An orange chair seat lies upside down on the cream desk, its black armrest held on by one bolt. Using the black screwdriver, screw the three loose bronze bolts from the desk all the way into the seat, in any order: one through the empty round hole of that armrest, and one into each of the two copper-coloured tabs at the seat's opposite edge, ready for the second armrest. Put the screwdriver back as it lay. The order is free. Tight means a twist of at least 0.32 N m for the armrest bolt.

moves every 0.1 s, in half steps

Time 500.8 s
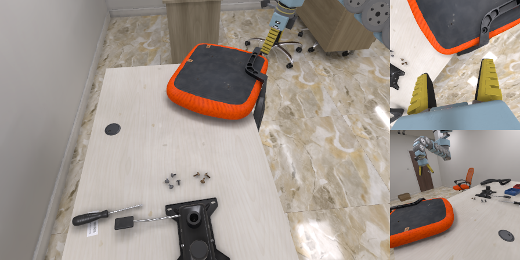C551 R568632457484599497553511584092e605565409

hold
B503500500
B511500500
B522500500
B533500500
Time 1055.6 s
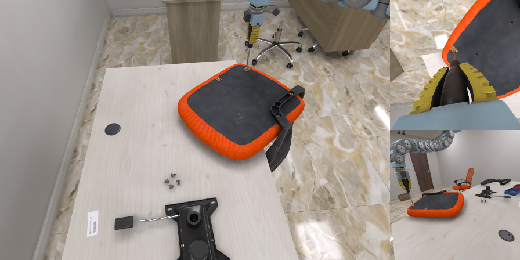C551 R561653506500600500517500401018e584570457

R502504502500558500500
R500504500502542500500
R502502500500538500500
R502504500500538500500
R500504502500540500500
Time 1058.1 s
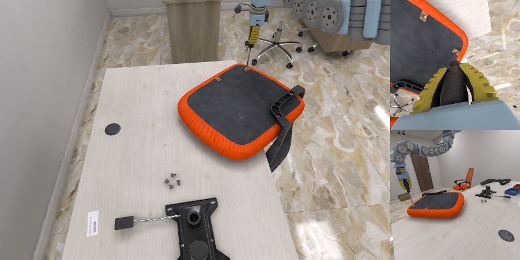C551 R562654505500600500505500600018e580580451

R502502498500536498500
R500502500498536498500
R500502500498538500500
R500502496500562500500
R500502496500590498500
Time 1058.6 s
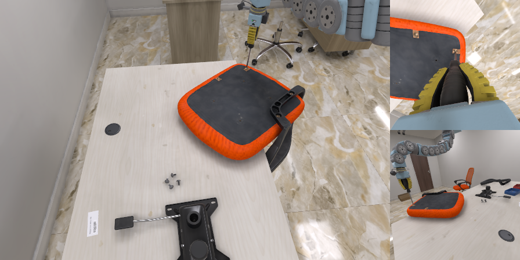C551 R562654505499600500551500586018e579580451

R500502498500572498500
R500502498500530498500
hold
hold
R502498498500486500500
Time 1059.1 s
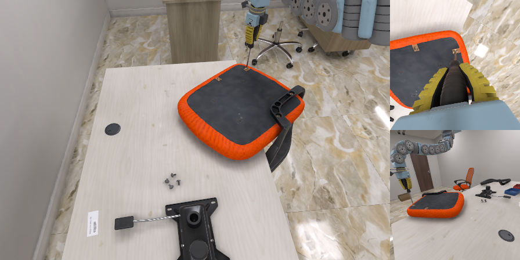C551 R562654505500600500569500573018e577578451

R502494500500476500500
R500492502498482500500
R498492502498486498500
R498494500500450500500
R498498500500410500500
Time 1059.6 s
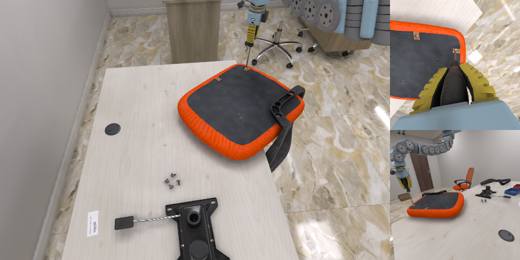C551 R562652505500600500538500593018e578578451

R502502500500394500500
R496496504500390502500
R498500502500388500500
R498500502500390500500
R498500500500390502500
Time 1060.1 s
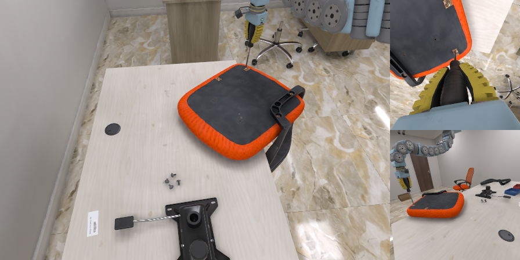C551 R561652505500600500438500578018e579580452

R500500500500390500500
R500500498500388500500
R498500500498390500500
R500502500498390500500
R498498502500388500500
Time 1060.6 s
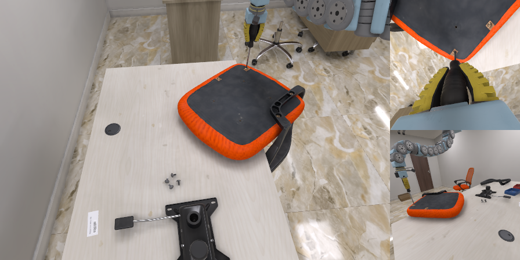C551 R561653505500600499401500483018e580580452

R498498500502390500500
R498498502500390500500
R498500502500388500500
R498496504500390500500
R498498500500390500500
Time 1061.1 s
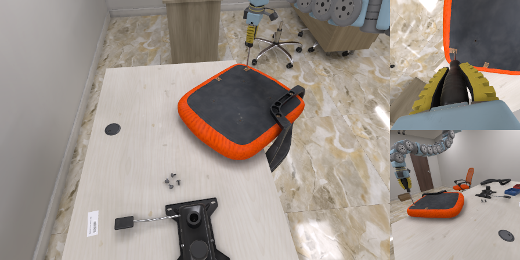C551 R561652506500600500468500405018e581578453

R500498500500390500500
R502502498498388500500e515476508
R498502500500390502500
R500498502500394502500
R500498498500400500500
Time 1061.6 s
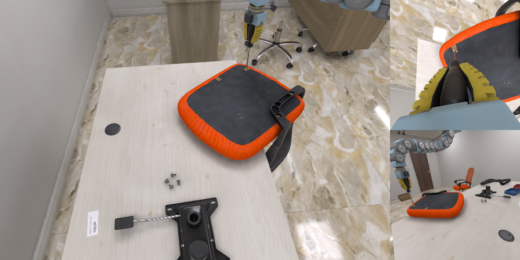C551 R561653506500600500566500425018e584571456

R500500500500434500500
R500500498500476500500
hold
hold
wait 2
R500502500
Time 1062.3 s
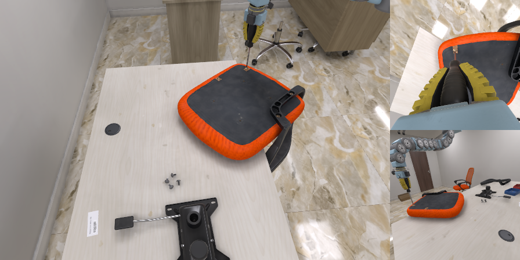C551 R561653506500600500580500439018e585567458

hold
R500504500
hold
hold
R502502500
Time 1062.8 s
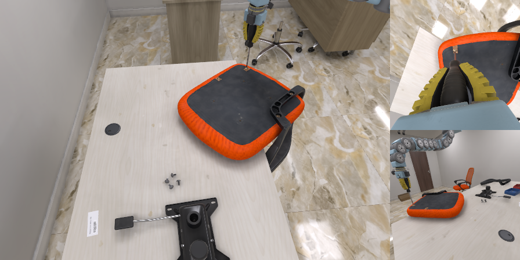C551 R561653506500600500580500439018e585567458

hold
hold
R502502500
hold
R502502500500500500500
hold
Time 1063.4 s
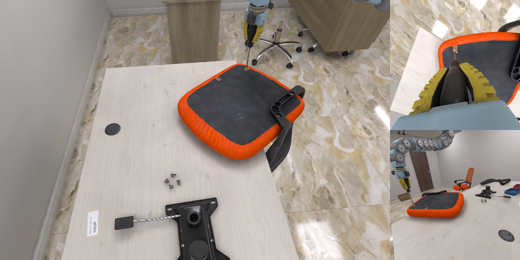C551 R561653506500600500580500439018e585567458

hold
hold
hold
hold
R502502502
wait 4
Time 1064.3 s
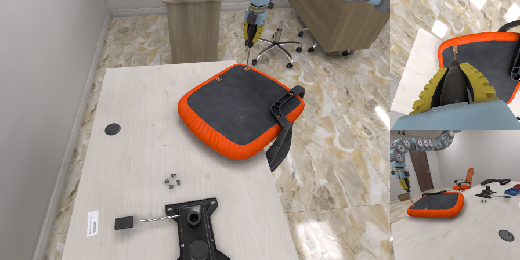C551 R561653506499600500579500439018e585567458

hold
R502502500
hold
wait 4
R500502500
hold
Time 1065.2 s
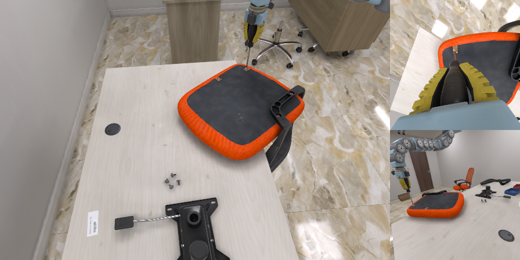C551 R561653506499600500580500439018e585567458

R502502502
hold
R502502500500502498500
R500500500500514498500
R500498500500520500500
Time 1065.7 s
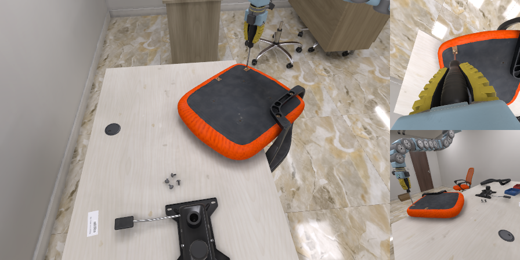C551 R561653506500600500575500434018e585568458

R500500500500488500500
R500500500500458498500
R498496500500480498500
R500498500500512500500
R502502500500516500500
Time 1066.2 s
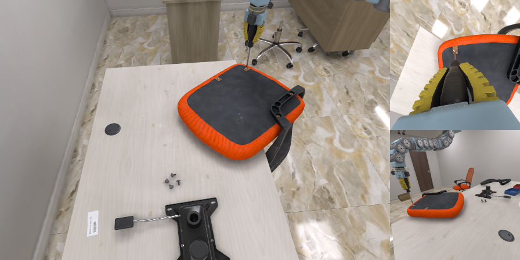C551 R561653506500600500581500441018e585567458

hold
hold
hold
R500502500
R500504500500508500500
R500502500500546500500
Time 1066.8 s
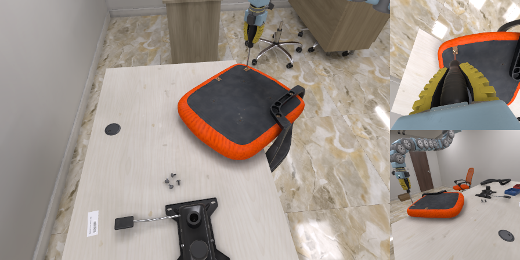C551 R561654506500600500575500434018e585567458

R502502500500588500500e499538488
R502502502500608500500
R502504500502614500500
R500504500502616498500
R500506500500614498500
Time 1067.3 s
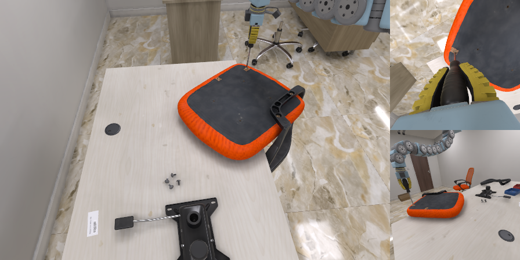C551 R562653506500600500482500402018e583578454

R502506500500612500500
R504506496500612500500
R502506496500610500500
R500506500500610500500
R502504498500610500500
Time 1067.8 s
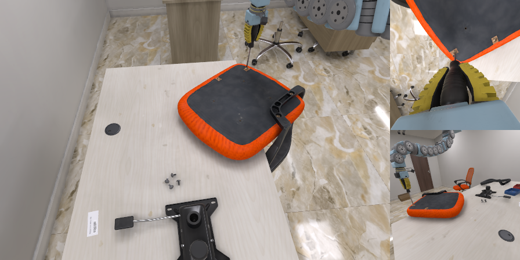C551 R562653506500600500405500468018e581580453

R502504498500610500500
R500506498500610500500
R500506498500610498500
R502504498500610498500
R502506498500610500500
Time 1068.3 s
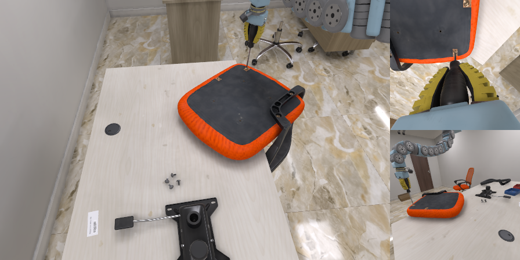C551 R562653506500600500425500566018e580580452

R502506498500610500500
R502504498500610498500
R500504498500610498500
R502504498500612498500
R502504498500612498500
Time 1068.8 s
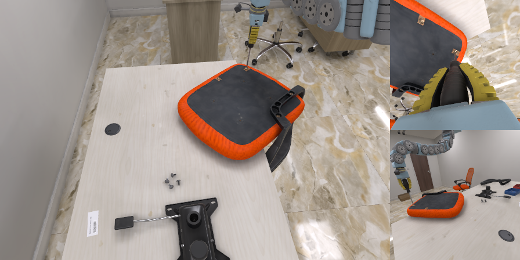C551 R562653506499600500520500598018e578578451

R502504498500606498500
R500504498500596498500
R500502496500558498500
R500502496
R500502496498502498500
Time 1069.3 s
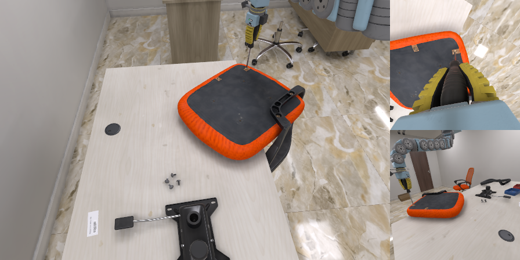C551 R562654506500600501569500572018e574571452

hold
hold
R502498498500488500500e504512496
R502494498500476500500
R500492500500482500500
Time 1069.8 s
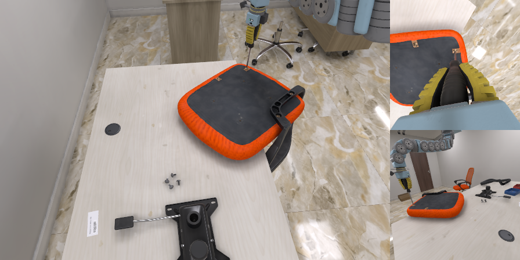C551 R562653505500600500561500579018e574573452

R500494502500486500500
R498494502500452500500
R500498502500410500500
R500502500498392500500
R498502500498390500500
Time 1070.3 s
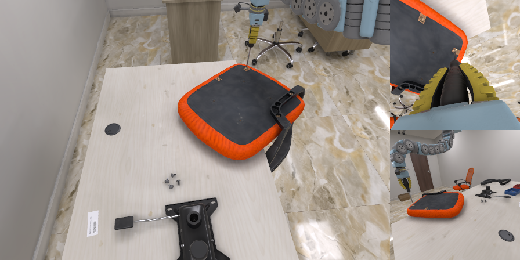C551 R562653505501600500507500600018e577577451

R498498502500390502500
R500500500498390502500
R500500502500390500500
R498496504500388500500
R500500500500388500500
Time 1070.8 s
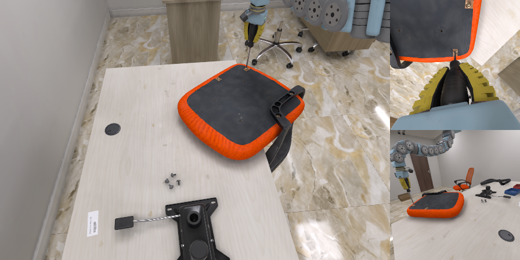C551 R561652506500600500411500545018e579580452

R500498502500390500500
R498500500500390500500
R498500500500390500500
R500500500498390500500
R498500500498388500500
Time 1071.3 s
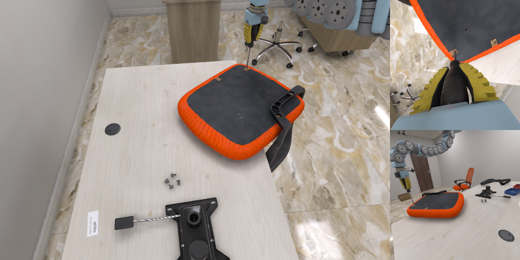C551 R561653505500600500412500453018e580580453

R500498502500388500500
R500498500500390502500
R500498500500390502500
R498498502500390500500
R500500500500390500500
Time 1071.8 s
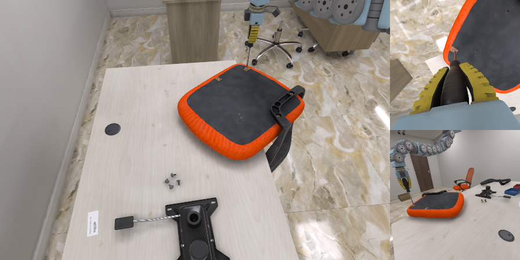C551 R561653506500600500499500400018e582578454

R502500500500390500500
R500504498500392500500e514470513
R498500500500400500500
R502498498500434500500
R502500500500476502500
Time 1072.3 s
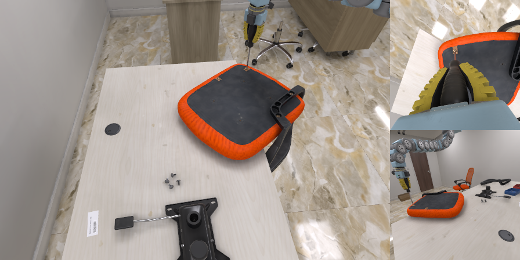C551 R561653506501600500578500438018e585570457

hold
R500498500500500500500
hold
hold
R500500500
R498502500
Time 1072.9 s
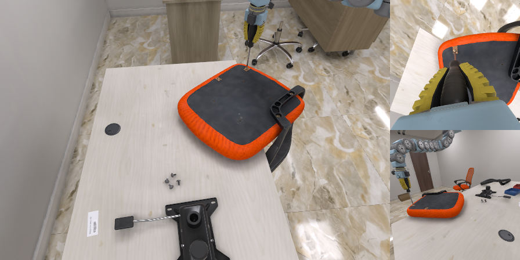C551 R561653506500600500579500439018e585570457

hold
R500504500
hold
hold
R500502498
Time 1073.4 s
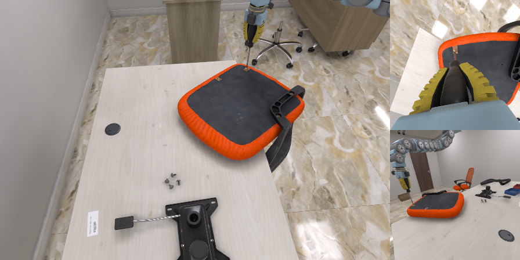C551 R561653506500600500579500439018e585569457

hold
R498502500
R498502500
R498502498
hold
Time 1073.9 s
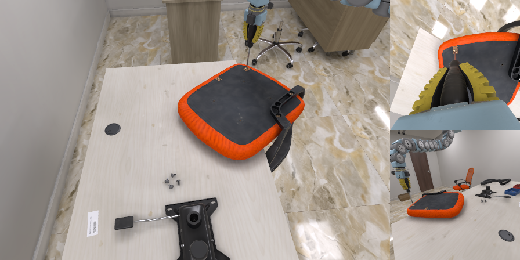C551 R561653506501600500579500439018e584569457

hold
hold
R500502498
hold
R500502496
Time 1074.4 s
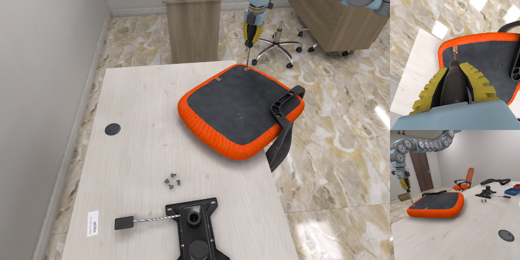C551 R561653506501600501580500439018e585570457

hold
hold
R500500500
hold
hold
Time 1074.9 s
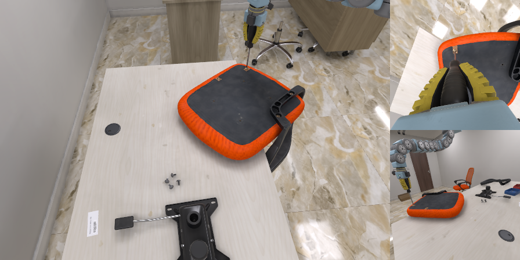C551 R561653505500600501579500439018e585570457

hold
R500502500
R500504500498508500500
R500504500498548502500
R500504500500590500500
R500504500500610500500
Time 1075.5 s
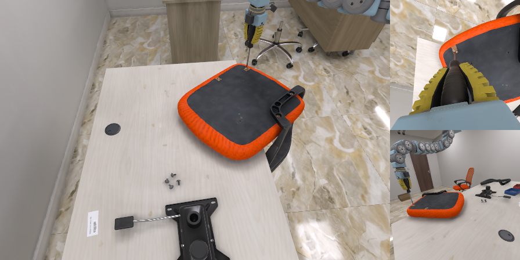C551 R561654506500600500553500415018e584575455

R502504502498614500500
R502504502500612500500
R502504500500612498500
R504504500498610498500
R506504499498610498500
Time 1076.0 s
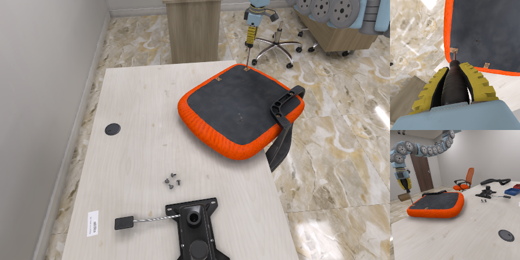C551 R561654506499600500451500413018e582580453

R506504497498608498500
R504504496498610498500
R502504498498610498500
R500504500498610498500
R502504498500610498500
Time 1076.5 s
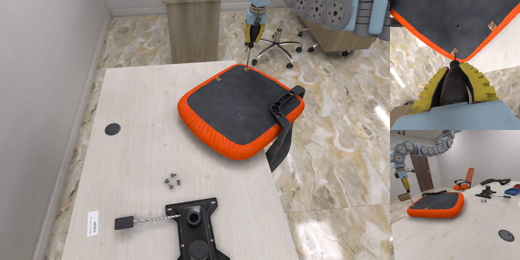C551 R562654506500600500400499499018e580580453

R502504496500608498500
R502504498500592500500
R502504500498564500500
R502502498500546498500
R500502498500538498500
